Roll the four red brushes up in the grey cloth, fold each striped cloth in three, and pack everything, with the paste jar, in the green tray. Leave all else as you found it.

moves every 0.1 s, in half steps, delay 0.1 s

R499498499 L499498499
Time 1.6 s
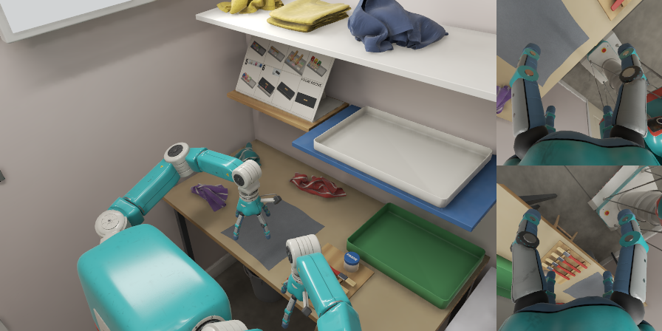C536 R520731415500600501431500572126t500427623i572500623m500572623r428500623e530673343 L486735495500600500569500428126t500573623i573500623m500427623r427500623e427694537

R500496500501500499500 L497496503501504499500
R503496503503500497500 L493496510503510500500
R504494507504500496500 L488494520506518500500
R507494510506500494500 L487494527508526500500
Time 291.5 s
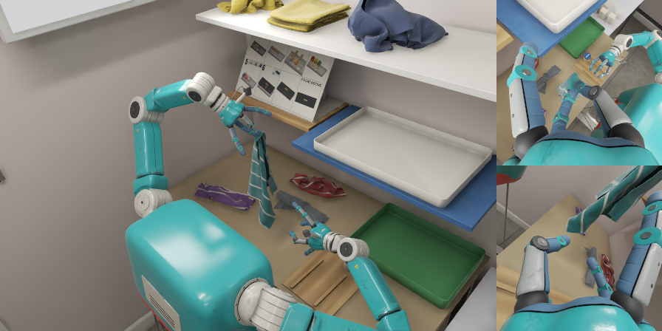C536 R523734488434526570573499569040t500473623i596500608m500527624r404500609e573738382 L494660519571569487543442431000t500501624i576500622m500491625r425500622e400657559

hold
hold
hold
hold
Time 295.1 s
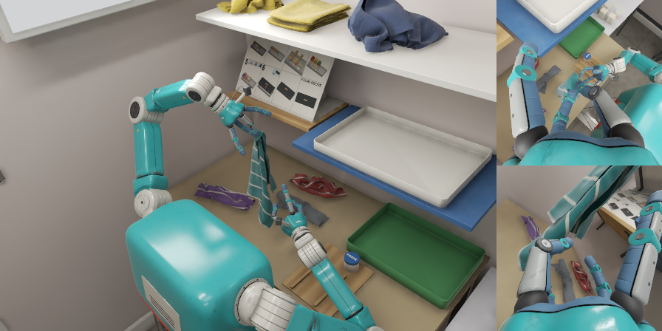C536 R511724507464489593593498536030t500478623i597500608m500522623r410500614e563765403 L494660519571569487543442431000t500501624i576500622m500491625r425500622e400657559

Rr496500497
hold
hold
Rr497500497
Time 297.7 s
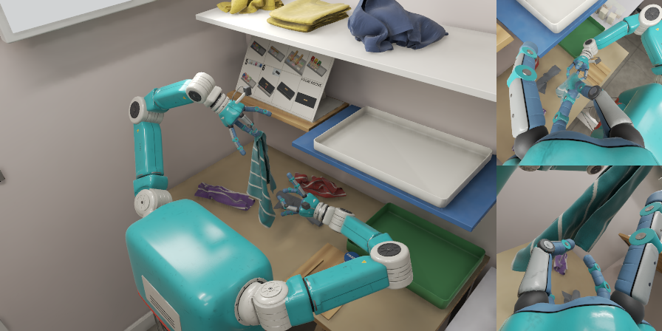C536 R513724520414486550550499587024t500482623i596500609m500519623r408500612e575707428 L494660519571569487543442431000t500501624i576500622m500491625r425500622e400657559

hold
hold
R493496498500502500500t500501500m500498500
R489496500500506500500t500502499m500496498
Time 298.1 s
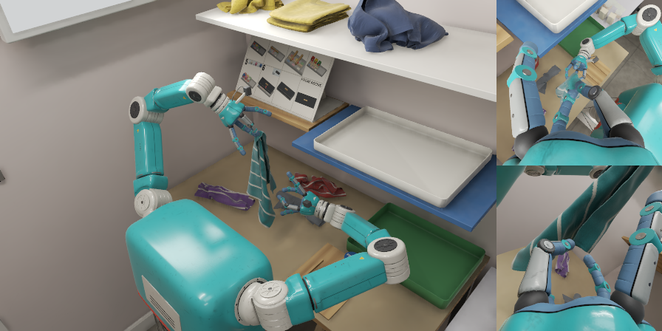C536 R512724520413486547548499588024t500482623i596500609m500519623r408500612e575707429 L494660519571569487543442431000t500501624i576500622m500491625r425500622e400657559

R482496501500508500500t500508497i498500502m500489495r498500498
R479496501500510500500t500502499i499500500m500497499r496500496
R479496504500510500500t500506497i498500501m500491496r498500498
R481494507500510500500t500498502i501500499m500504503r495500496
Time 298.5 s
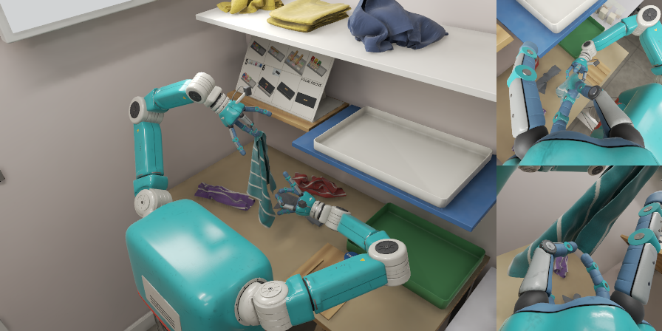C536 R509724521416486553553500585012t500486621i595500610m500512621r408500612e575708428 L494660519571569487543442431000t500501624i576500622m500491625r425500622e400657559

R481494510500510500500t500502500i502500498m500498499r496500497
R484496512500510500500t500496502i504500497m500506503r495500496
R488496514m500504502
R493496513i503500497
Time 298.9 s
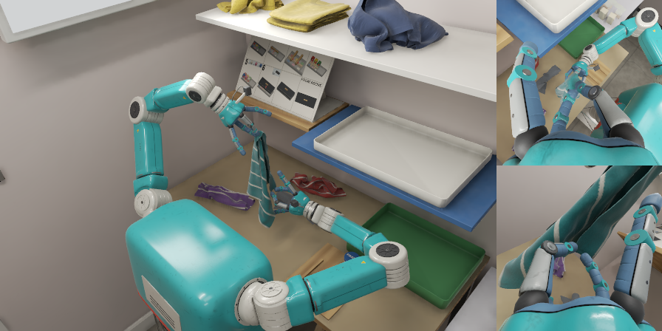C536 R505723524420486558559500581013t500486622i594500610m500513622r405500609e575711429 L494660519571569487543442431000t500501624i576500622m500491625r425500622e400657559

R494496511t500499501
R496496507i501500499
hold
hold
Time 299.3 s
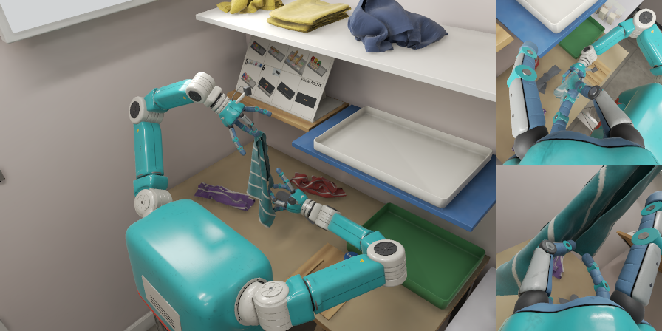C536 R504723526420486558559500581018t500484623i596500608m500515623r404500609e575711431 L494660519571569487543442431000t500501624i576500622m500491625r425500622e400657559

hold
hold
hold
hold
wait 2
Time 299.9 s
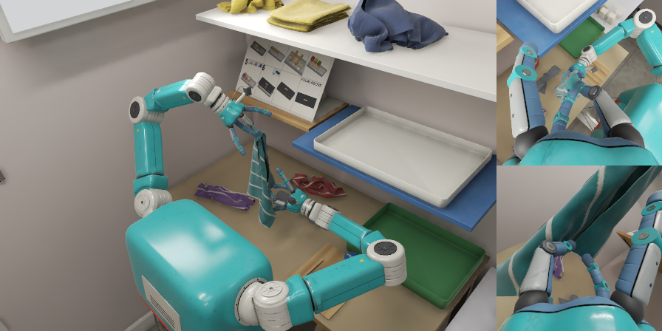C536 R505723526420486558559500581018t500484623i597500608m500515623r404500609e575711431 L494660519571569487543442431000t500501624i576500622m500491625r425500622e400657559

R501498499t500497500m500504500
R503498497t500488500m500512500
R506498494t500484500m500517500
R506498492
R506498492500498500500
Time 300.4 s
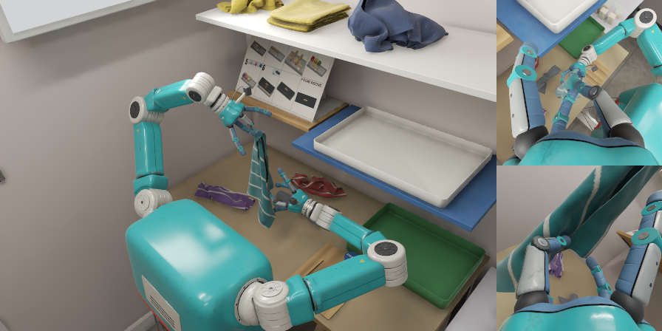C536 R506723525420486558559500581046t500470623i597500608m500529623r404500609e575710429 L494660519571569487543442431000t500501624i576500622m500491625r425500622e400657559

R507498493
R507498493501498499500m500501500
R507500493501498499500
R507498493500498500500
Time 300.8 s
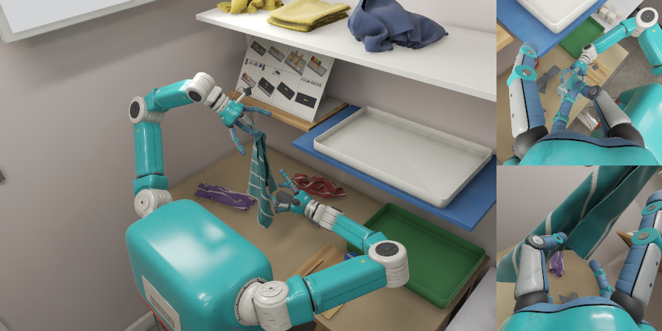C536 R508723524419486557558499582052t500468623i597500608m500533623r404500609e575710428 L494660519571569487543442431000t500501624i576500622m500491625r425500622e400657559

R507498493500498500500
R506500494500498500500
R504502496
R503500497
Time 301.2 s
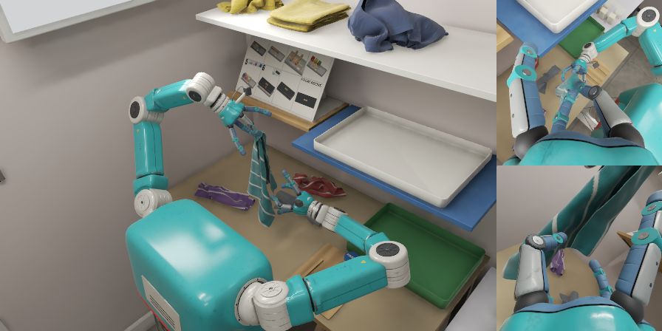C536 R509724523418486556557499582052t500468623i597500608m500533623r404500609e575709428 L494660519571569487543442431000t500501624i576500622m500491625r425500622e400657559

R501500499
hold
hold
hold
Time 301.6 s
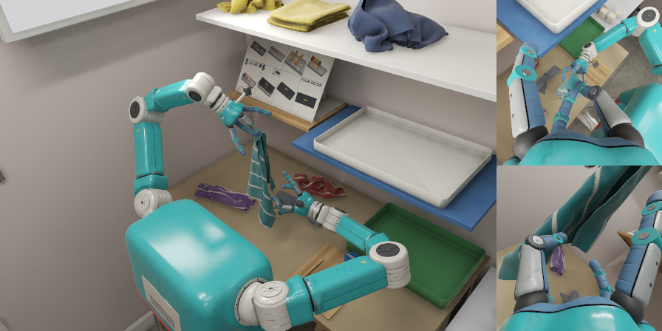C536 R510724523418486556557499582052t500468623i597500608m500533623r404500609e575709428 L494660519571569487543442431000t500501624i576500622m500491625r425500622e400657559

hold
hold
hold
hold
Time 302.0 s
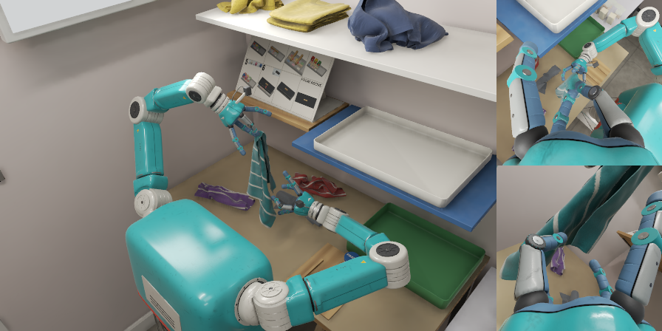C536 R510724523418486556557499582052t500468623i597500608m500533623r404500609e575709428 L494660519571569487543442431000t500501624i576500622m500491625r425500622e400657559

hold
hold
hold
hold
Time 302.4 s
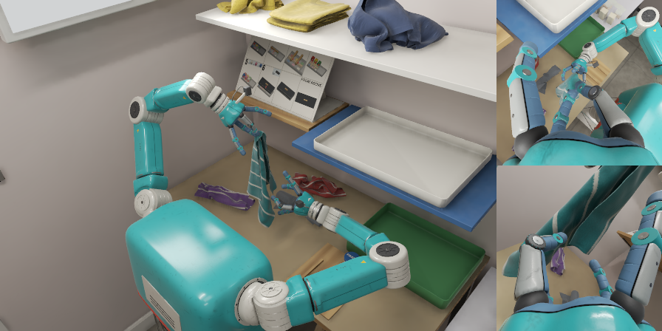C536 R510724523418486556557499582052t500468623i597500608m500533623r404500609e575709428 L494660519571569487543442431000t500501624i576500622m500491625r425500622e400657559

hold
hold
hold
hold
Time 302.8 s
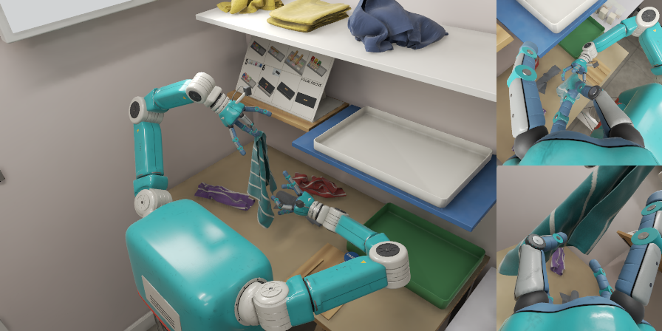C536 R510724523418486556557499582052t500468623i597500608m500533623r404500609e575709428 L494660519571569487543442431000t500501624i576500622m500491625r425500622e400657559

hold
R496498501
R491498505
R489498508
R486498511
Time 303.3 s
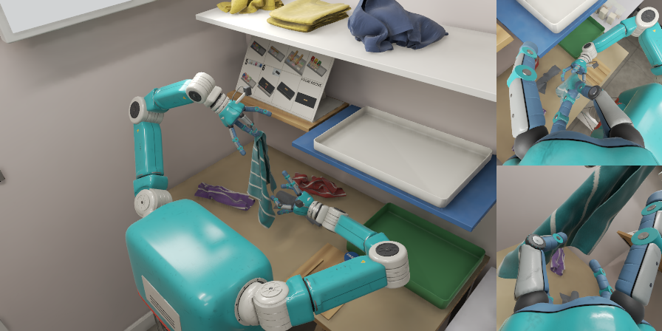C536 R509724524418486556557499582052t500468623i597500608m500533623r404500609e575710429 L494660519571569487543442431000t500501624i576500622m500491625r425500622e400657559

R486498511
R486498511
R486496514
R488496514500502500500
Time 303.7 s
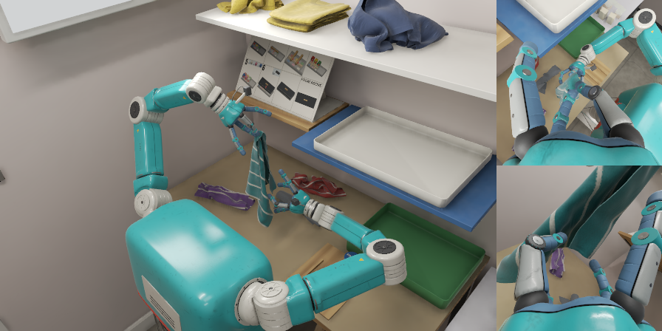C536 R506724526418486556557499582052t500468623i597500608m500533623r404500609e574711432 L494660519571569487543442431000t500501624i576500622m500491625r425500622e400657559

R494494511500506500500
R503494509500512500500
R508494506500514500500
R510496504500514500500
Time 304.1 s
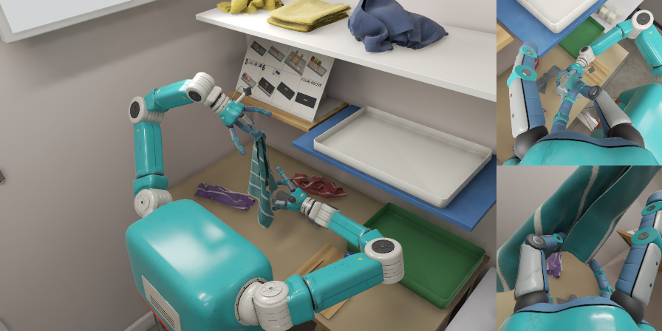C536 R505724529422486561561499579052t500468623i597500608m500533623r404500609e574713432 L494660519571569487543442431000t500501624i576500622m500491625r425500622e400657559

R508496503500514500500
R507496502500512500500
R506496500500508500500
R503496500500506500500
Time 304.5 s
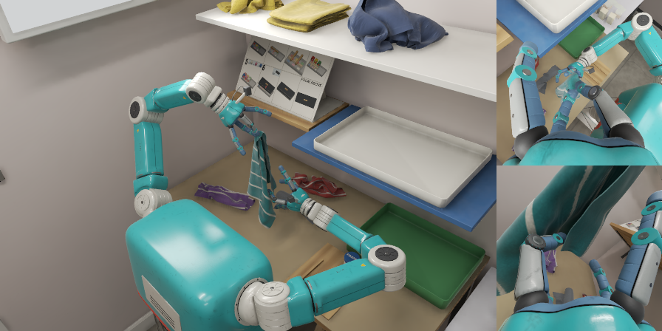C536 R508723530428486568569500573052t500468623i597500608m500533623r404500609e575716429 L494660519571569487543442431000t500501624i576500622m500491625r425500622e400657559

R501496501
hold
hold
R499498499
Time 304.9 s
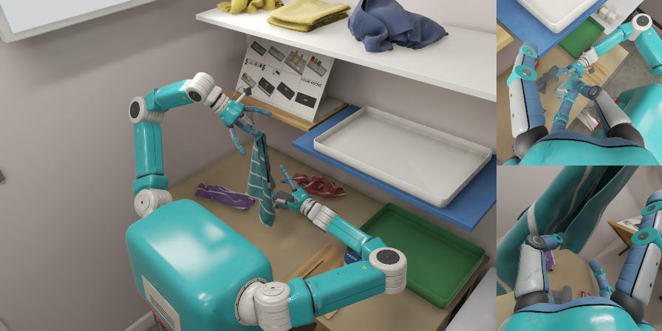C536 R508723531429486569570500571052t500468623i597500608m500533623r404500609e575717429 L494660519571569487543442431000t500501624i576500622m500491625r425500622e400657559

hold
hold
hold
hold
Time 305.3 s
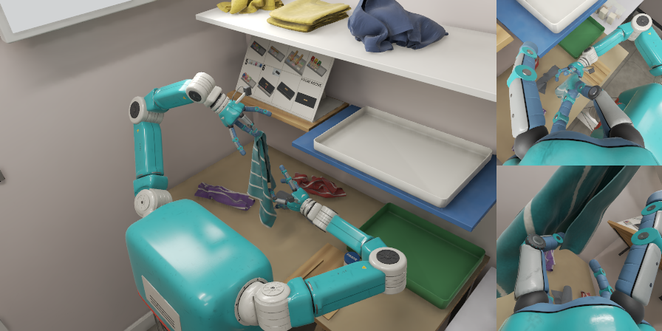C536 R508723531429486569570500571052t500468623i597500608m500533623r404500609e575717429 L494660519571569487543442431000t500501624i576500622m500491625r425500622e400657559

hold
hold
hold
hold
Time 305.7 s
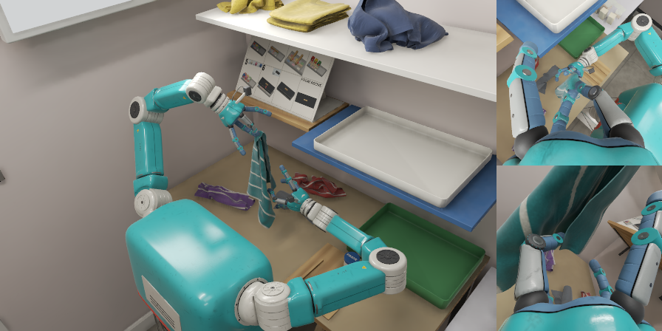C536 R508723531429486569570500571052t500468623i597500608m500533623r404500609e575717429 L494660519571569487543442431000t500501624i576500622m500491625r425500622e400657559

hold
hold
hold
hold
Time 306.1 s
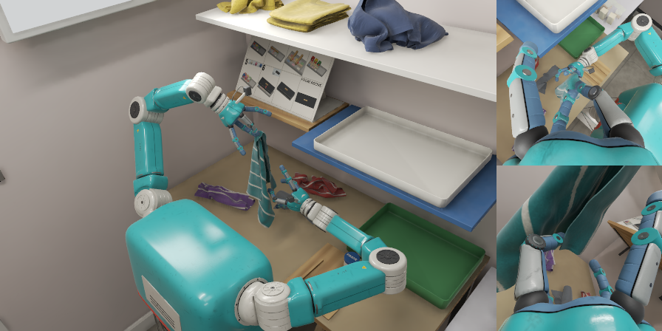C536 R508723531429486569570500571052t500468623i597500608m500533623r404500609e575717429 L494660519571569487543442431000t500501624i576500622m500491625r425500622e400657559

hold
hold
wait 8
R499496496500508497500t500505500m500495500
R500496494499516499500
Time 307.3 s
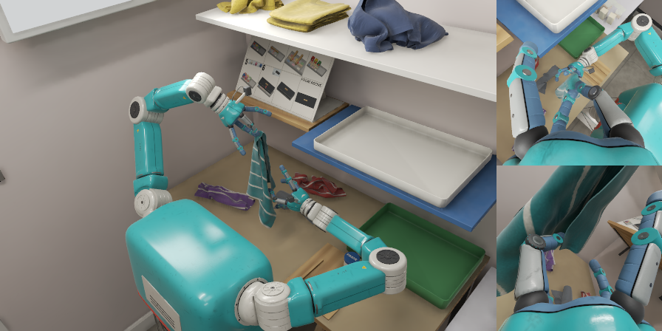C536 R508723531430487570571499571051t500468623i597500608m500533623r404500609e576718428 L494660519571569487543442431000t500501624i576500622m500491625r425500622e400657559

R500496492499518499500t500505500m500495500
R497496491497518497500t500505500m500495500
R496496493497518497500t500505500m500495500
R496496493499518499500t500505500m500495500
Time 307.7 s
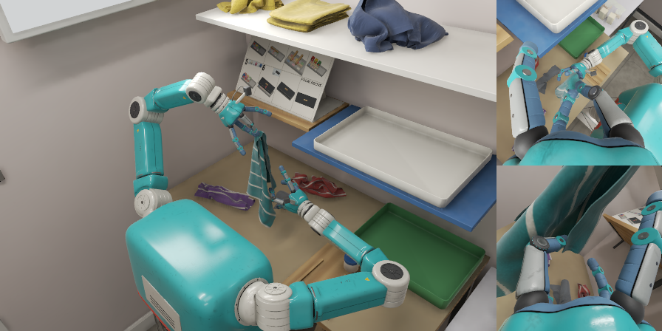C536 R508723529440489579580499560038t500475623i596500608m500526623r404500609e575732424 L494660519571569487543442431000t500501624i576500622m500491625r425500622e400657559

R496496493499518499500t500505500m500495500
R496496493497518497500t500505500m500495500
R496496493497518497500t500505500m500495500
R497496494497518500500t500505500m500495500
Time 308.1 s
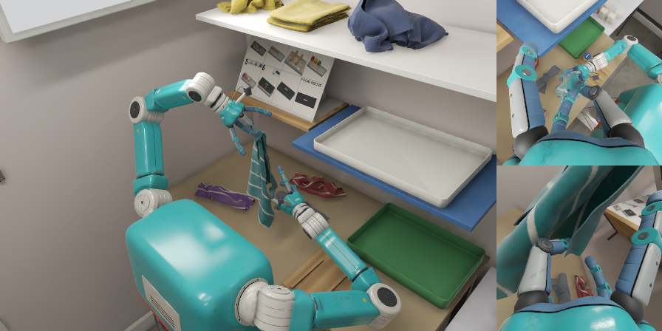C536 R508723528451492587587499549027t500481623i596500608m500521623r404500609e568752423 L494660519571569487543442431000t500501624i576500622m500491625r425500622e400657559

R499496496t500505500m500495500
R497496497500504500500t500505500m500495500
R496496499t500505500m500495500
Rt500505500m500495500
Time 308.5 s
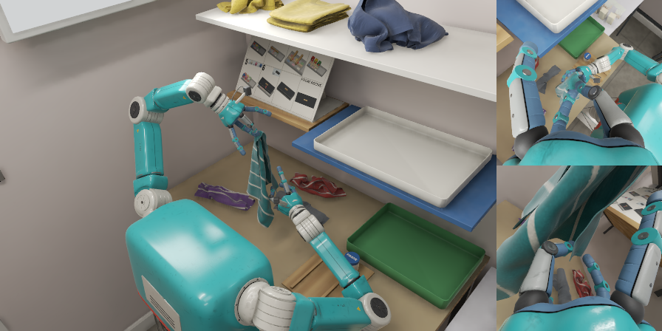C536 R508723528457493590590499543015t500487623i596500608m500515623r404500609e565757424 L494660519571569487543442431000t500501624i576500622m500491625r425500622e400657559

R496498499t500505500m500494500
R496498499t500505500m500494500
R494498500t500505500m500494500
R496496499t500505500m500494500
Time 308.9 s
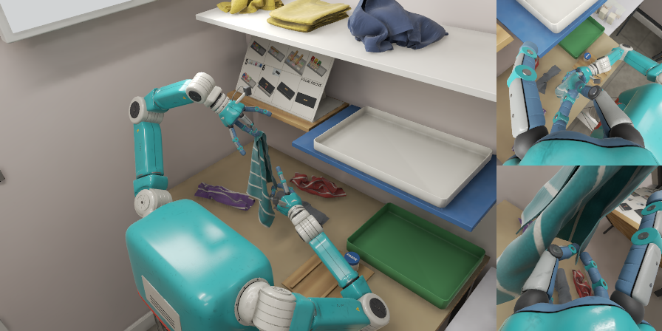C536 R507723528457493590590499543003t500493623i596500608m500509624r404500609e565758424 L494660519571569487543442431000t500501624i576500622m500491625r425500622e400657559

R494496497t500506500m500493501
R494498497t500507499m500491501
Rt500505498m500490499
Rt500512493i498500502m500482491r501500500
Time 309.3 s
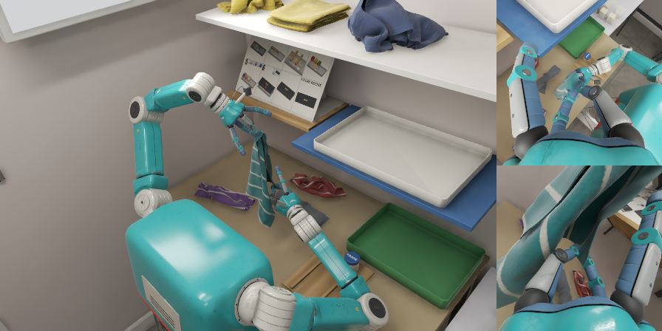C536 R506723527457493590590499543000t500496625i596500608m500508628r404500609e564758425 L494660519571569487543442431000t500501624i576500622m500491625r425500622e400657559

Rt500517489i495500504m500471483r503500502
Rt500522485i495500504m500465477r505500504
Ri495500504r505500504
Ri495500504r504500503
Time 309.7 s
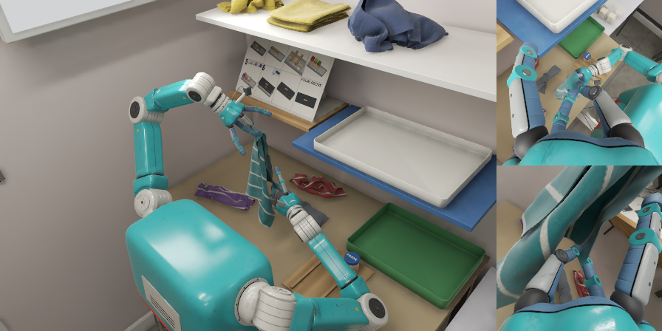C536 R506723527457493590590499543000t500497624i592500612m500506628r411500614e564758425 L494660519571569487543442431000t500501624i576500622m500491625r425500622e400657559

Ri495500504
Ri494500504r502500501
Ri494500504
Ri494500504
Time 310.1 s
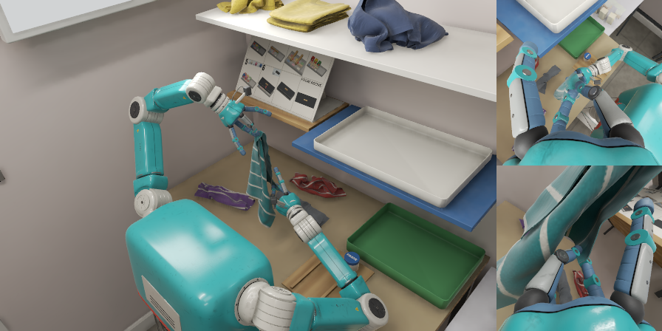C536 R506723527457493590590499543000t500497624i586500616m500506628r416500618e564758425 L494660519571569487543442431000t500501624i576500622m500491625r425500622e400657559

Ri494500503
Ri496500502r497500498
hold
Ri497500502
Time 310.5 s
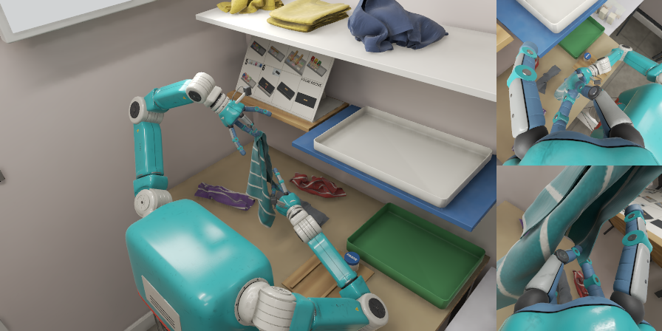C536 R507723527457493590590499543000t500497624i579500620m500506628r419500620e564758425 L494660519571569487543442431000t500501624i576500622m500491625r425500622e400657559

hold
R500496494497500497500 L496498501501502501500
R504494490493498496500i499500500 L493498504503504503500
R506492486490498493500i501500499 L487498507503506503500
R506494483489496491500i501500499 L486500508504510504500
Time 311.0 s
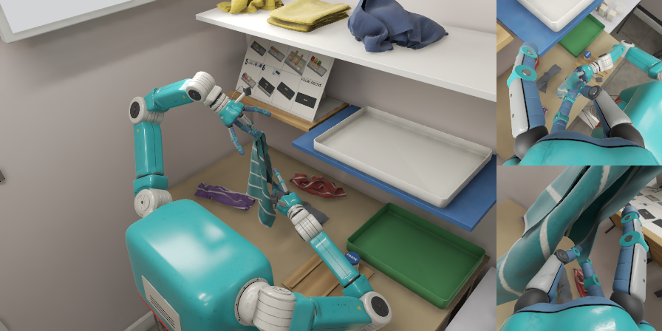C536 R508722526456498590590498544000t500497624i577500621m500506628r418500620e567754423 L493661520569571486542444429000t500501624i576500622m500491625r425500622e399658560

R507492482486496491500i499500500 L483502511506512506500
R509490480485498490500i498500501 L484502512507512507500
R509488478483496488500i498500501 L481504515507512507500
R510486476480496488500 L480506514507514507500
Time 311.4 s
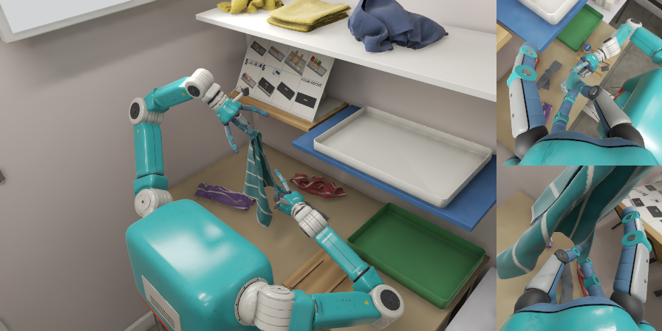C536 R510721522454511588589497546000t500497624i576500622m500506628r418500620e574740420 L489662523564575483538450422000t500501624i576500622m500491625r425500622e399659561

R510486476479496487500 L478508515508516509500
R509486475478494485500 L480512517508516509500
R510482473478494483500 L480514517508516509500
R510480473478496483500 L478516518510516510500
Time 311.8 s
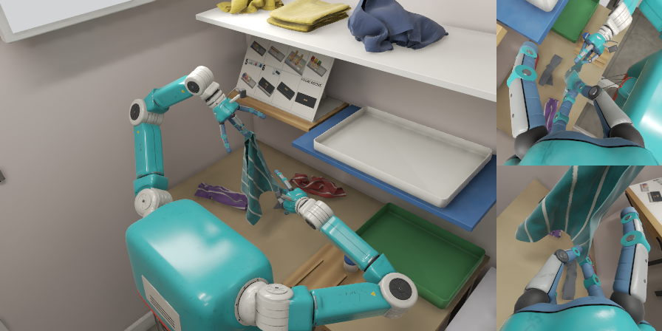C536 R512719516454531583586495550000t500497624i576500622m500506628r418500619e578723416 L485665527557580480531457415000t500501624i576500622m500491625r425500622e398662563

R510480473475496483500 L478518515510518510500
R509480475473494484500 L480520517510520510500
R506480475475494483500 L481524518510518510500
R506480475475494483500 L481526515510518510500
